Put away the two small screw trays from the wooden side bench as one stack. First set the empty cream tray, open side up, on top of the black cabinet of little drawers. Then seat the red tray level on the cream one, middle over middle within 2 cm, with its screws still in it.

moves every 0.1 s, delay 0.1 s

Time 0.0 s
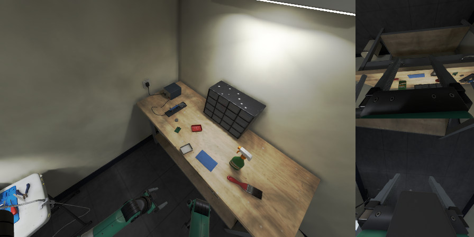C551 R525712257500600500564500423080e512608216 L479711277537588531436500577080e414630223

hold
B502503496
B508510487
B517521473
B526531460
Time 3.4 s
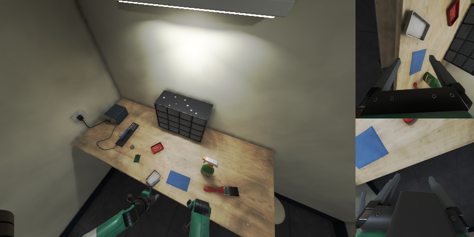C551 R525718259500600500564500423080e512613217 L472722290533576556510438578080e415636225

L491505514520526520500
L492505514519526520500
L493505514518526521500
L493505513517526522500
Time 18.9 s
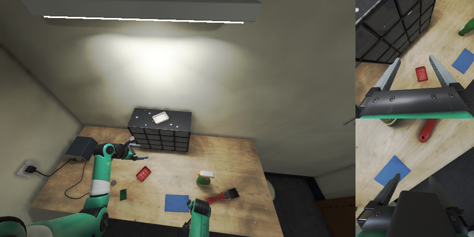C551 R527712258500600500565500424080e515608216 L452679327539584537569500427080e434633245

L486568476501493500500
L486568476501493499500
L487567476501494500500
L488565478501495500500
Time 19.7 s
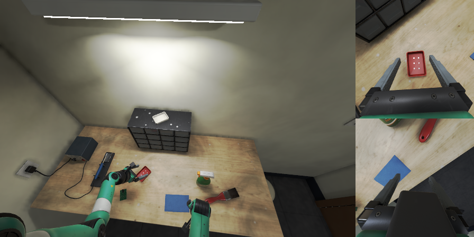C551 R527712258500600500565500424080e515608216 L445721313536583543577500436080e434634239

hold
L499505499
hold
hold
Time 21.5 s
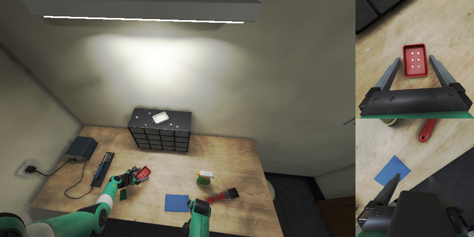C551 R527712258500600500565500424080e515608216 L445732312535583544577500437080e432633248

hold
hold
hold
L500500500500500500480
hold
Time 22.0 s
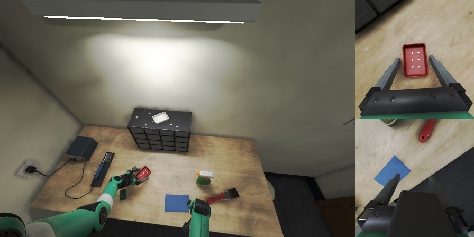C551 R527712258500600500565500424080e515608216 L445732312535583544577500437080e431633249

hold
hold
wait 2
L500498500500500500495
L500494500
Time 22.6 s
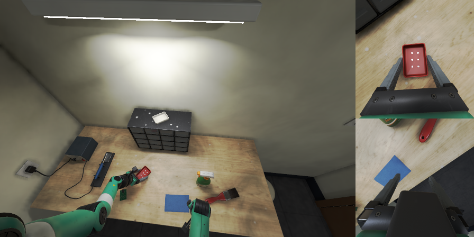C551 R527712258500600500565500424080e515608216 L445732312535583544577500437064e431633249

L500487500500500499500
L501478501
L502467503500501499500
L504457507500502500500
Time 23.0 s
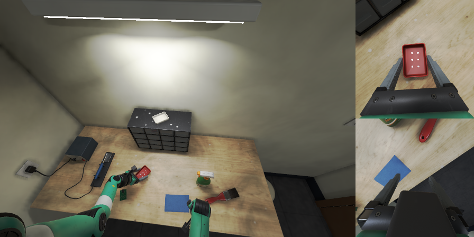C551 R527712258500600500565500424080e515608216 L445728312536583543577500437064e432633245

L506448512500503500500
L509440517500504500500
L511435520500505500500
L513432522500506499500
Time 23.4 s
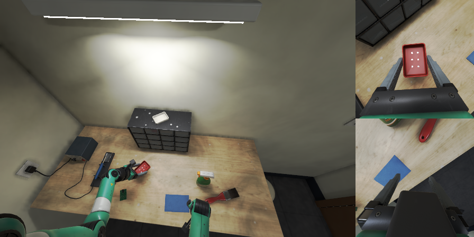C551 R527712258500600500565500424080e515608216 L446711316537583542575500434064e435634237

L514431523500507499500
L514431524500508499500
L514430525500508499500
L514431524500508500500
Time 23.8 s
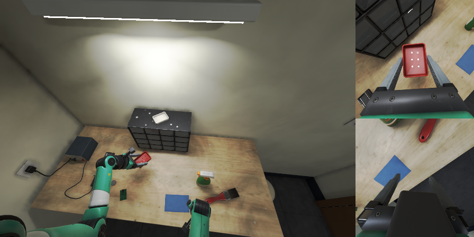C551 R527712258500600500565500424080e515608216 L450689323540583539571500429064e434634238

L515431524500508500500
L515432526500509499500
L517434530500509499500
L519439537500509499500
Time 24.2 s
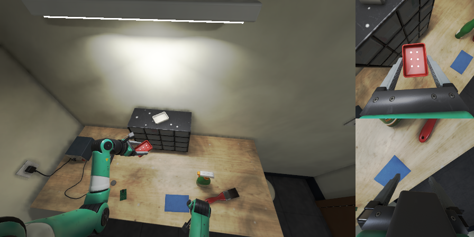C551 R527712258500600500565500424080e515608216 L455667331543583536564500423064e433633250

L522447545500508500500
L524459553500508500500
L526470558500507500500
L526482559501506499500
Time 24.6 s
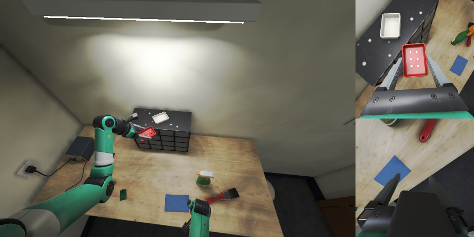C551 R527712258500600500565500424080e515608216 L462650346546583531557499418064e433626270

L525490557501505499500
L522496554501504500500
L520498550501503500500
L518500545501502500500
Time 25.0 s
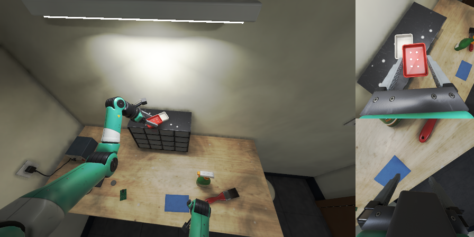C551 R527712258500600500565500424080e515608216 L469647364549583528551499414064e436614288

L515502538
L512505530501501500500
L508508522
L505511513
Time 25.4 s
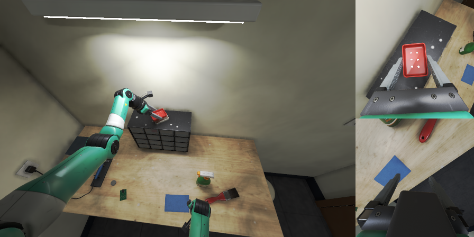C551 R527712258500600500565500424080e515608216 L474647376549583527550499413064e439601299

L502511507
hold
L500504501
hold
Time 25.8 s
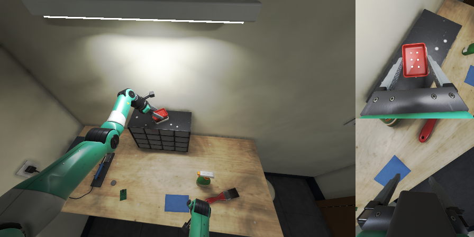C551 R527712258500600500565500424080e515608216 L475650379549582528550499413064e439596302

hold
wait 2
L501501499
L502502497500499500500
L503503496
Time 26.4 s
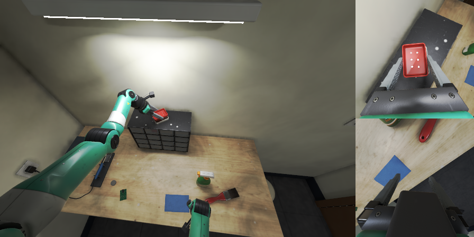C551 R527712258500600500565500424080e515608216 L475651379549583528550499413064e439596302

L503504495
L502505496500499500500
L501506498
hold
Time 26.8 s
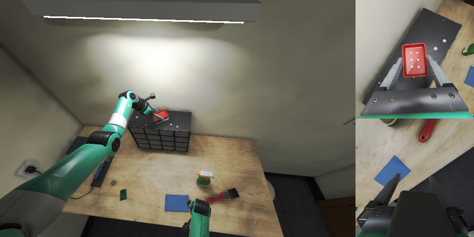C551 R527712258500600500565500424080e515608216 L476652378549583528550499414064e440599300

L500500500
hold
hold
hold
hold
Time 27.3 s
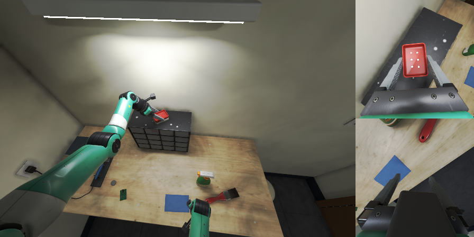C551 R527712258500600500565500424080e515608216 L476652377549583528551500414064e440599300

hold
L500500500500500500516
hold
hold
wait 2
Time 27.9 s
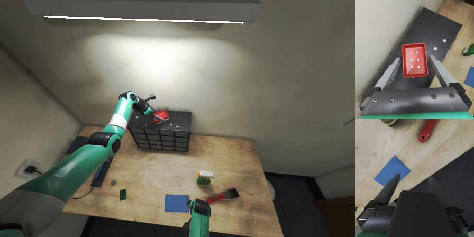C551 R527712258500600500565500424080e515608216 L476652377549583528551500414080e440599300

L499493500
L499483499
L494474495
L486470487
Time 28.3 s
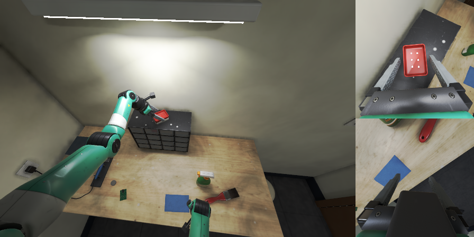C551 R527712258500600500565500424080e515608216 L476649377549583528551500414080e440599300

L475472478
L465475470
L463481468
L467486470
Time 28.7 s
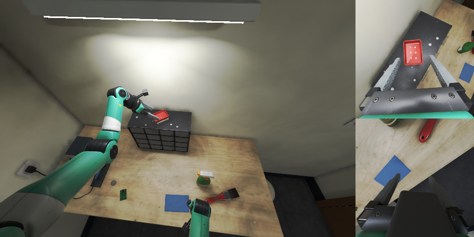C551 R527712258500600500565500424080e515608216 L468640370549582529551500414080e437605296

L477491479
hold
hold
L499500499
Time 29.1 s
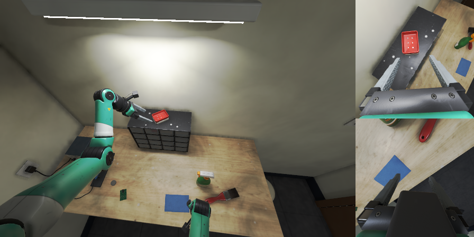C551 R527712258500600500565500424080e515608216 L461637364549582529551500414080e432610292

hold
hold
hold
hold
